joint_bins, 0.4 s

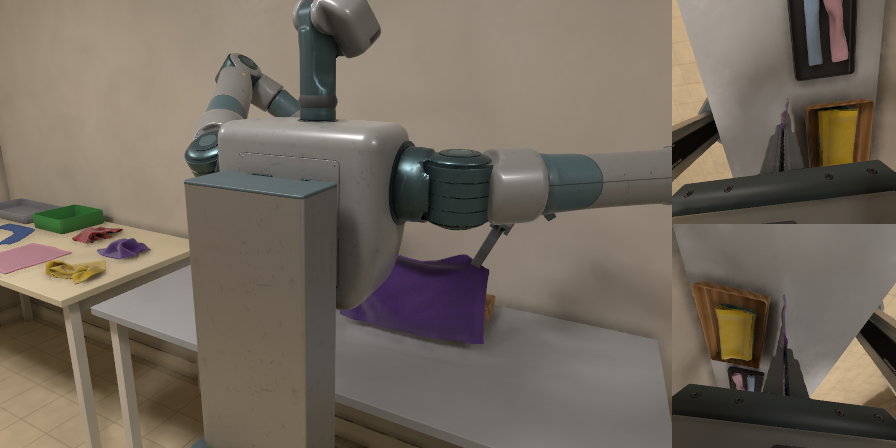R joints 93 53 -102 111 -77 60 -40, 558 -193 1085, -1 41 -91, -100 -5 -1, 4. L joints 121 32 -139 114 -73 50 -26, 552 200 1087, 0 -6 -100, 100 0 0, 3. Torso joints 859. Base. Camera -666 -417 1532, 85 45 -28, 47 -88 1

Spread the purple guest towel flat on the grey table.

118 127 117 140 99 118 132 7 96 144 150 144 77 142 164 0 128 128 128 128
